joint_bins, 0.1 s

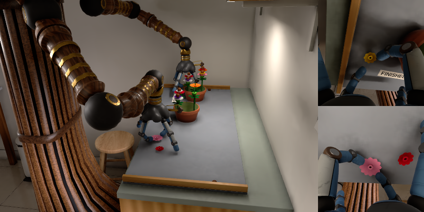R joints 48 60 -116 124 -129 88 37, 438 -90 859, 0 0 -100, -68 -73 0, 45, tips 0 -34 164, 138 0 164, 0 30 162, -138 0 164. L joints 82 83 -119 101 -97 59 -7, 539 533 875, 4 -12 -99, 89 -45 9, 43, tips 0 31 162, 146 0 157, 0 -32 163, -143 0 160. Torso joints 447. Base. Camera 631 -1174 1511, -15 90 -41, 99 15 -3

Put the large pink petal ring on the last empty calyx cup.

126 129 132 129 131 130 129 39 128 128 128 126 128 128 128 128 128 130 128 128 128 128 128 128 128 128 128 56 128 128 128 128 128 128 128 128 128 128 128 128 128 128 128 128
